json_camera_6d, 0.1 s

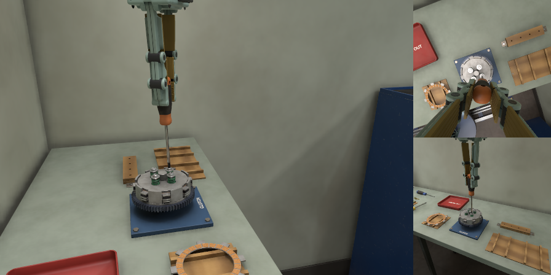R -87 -94 672, 0 95 32, 24 -31 92, 31. Base. Camera 395, 0 -95 -32
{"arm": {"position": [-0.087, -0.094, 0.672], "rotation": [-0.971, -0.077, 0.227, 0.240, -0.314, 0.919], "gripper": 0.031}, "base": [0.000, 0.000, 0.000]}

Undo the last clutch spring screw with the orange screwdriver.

{"arm": {"position": [-0.086, -0.092, 0.671], "rotation": [-0.993, 0.037, -0.110, -0.116, -0.316, 0.942], "gripper": 0.021}, "base": [0.000, 0.000, 0.000]}
